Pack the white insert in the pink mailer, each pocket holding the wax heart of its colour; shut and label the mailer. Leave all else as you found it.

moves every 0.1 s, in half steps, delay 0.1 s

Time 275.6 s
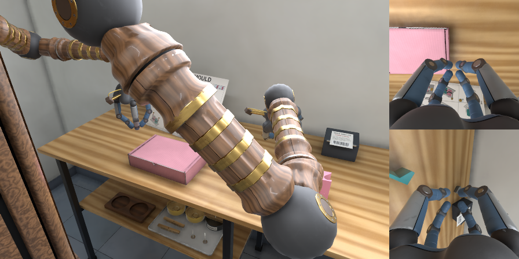C528 R583624471532568566586450510034t500473679i526500679m500527679r474500679e535582323 L437620495501600502404501473018t500519679i518500679m500481679r481500679e336546522

R612514453522502482500e484490460
R610518455518502486500e506476470
R610518455514502492500e530462482
R600518459508502496500e546450492
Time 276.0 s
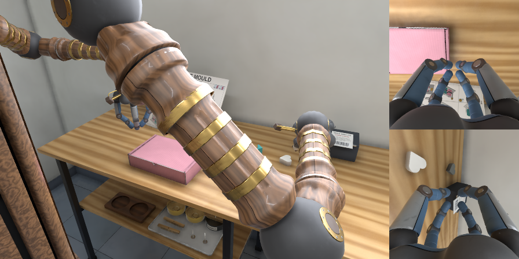C528 R608628462538555574581441502034t500473679i526500679m500527679r474500679e536577316 L437621495501600502404501473018t500519679i518500679m500481679r481500679e336546522

R588516467e554442500
R564510476e546450506
R538504484500500498500e530466508
R516500492e514486506
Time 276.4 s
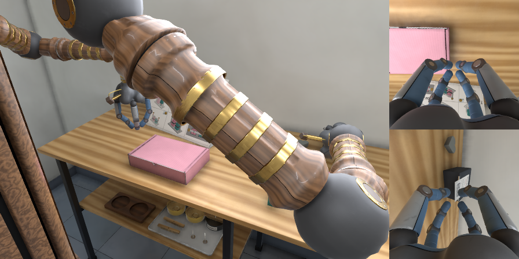C528 R623631456539553575580440501034t500473679i526500679m500527679r474500679e545566315 L437620495501600502404501473018t500519679i518500679m500481679r481500679e336545522

R502498498
hold
hold
hold
hold
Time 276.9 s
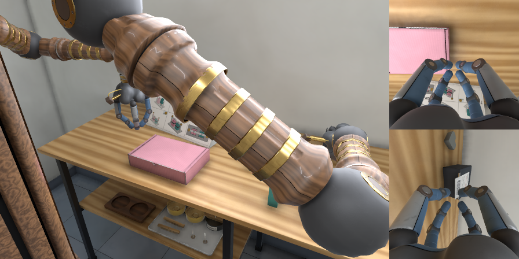C528 R624631456539553575580440501034t500473679i526500679m500527679r474500679e546566316 L437621495501600502404501473018t500519679i518500679m500481679r481500679e336546522

hold
R496496500
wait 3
R498500504
R502504508
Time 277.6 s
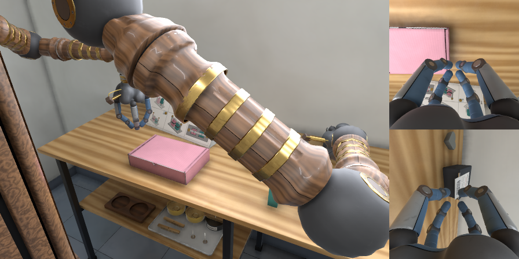C528 R624631456539553575580440501034t500473679i526500679m500527679r474500679e546566316 L437620495501600502404501473018t500519679i518500679m500481679r481500679e336546522

R504510514
R508512520
R510514528
R512514530500500502500
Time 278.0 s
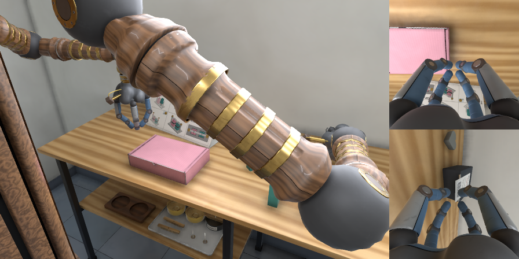C528 R626633460539553575580440501034t500473679i526500679m500527679r474500679e548567321 L437621495501600502404501473018t500519679i518500679m500481679r481500679e336546522

R512510530
R512502526
R508498522
R506494516
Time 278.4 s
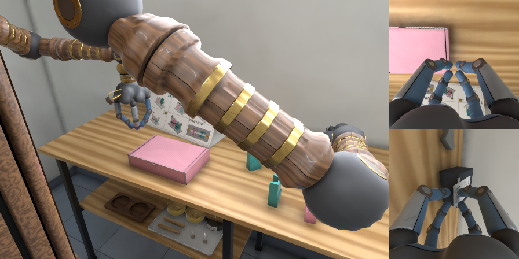C528 R629636467538554575580441501034t500473679i526500679m500527679r474500679e551566328 L437621495501600502404501473018t500519679i518500679m500481679r481500679e336546522

R504494510
R502496504
hold
hold
